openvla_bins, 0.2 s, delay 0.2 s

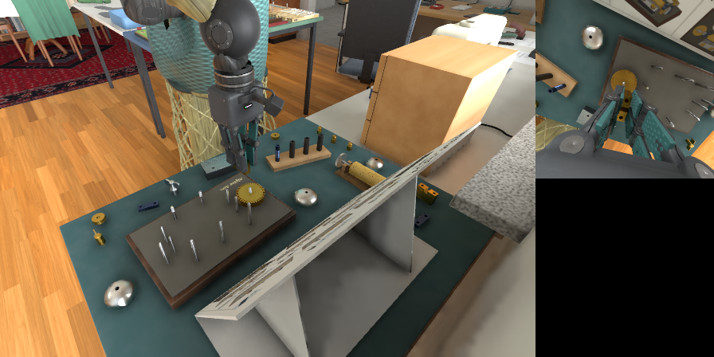R -51 -43 560, 1 75 66, -69 48 -54, 14. Base. Camera 470, -1 -76 -65

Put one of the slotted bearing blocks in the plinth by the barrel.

126 137 128 128 128 129 16 128 128 128
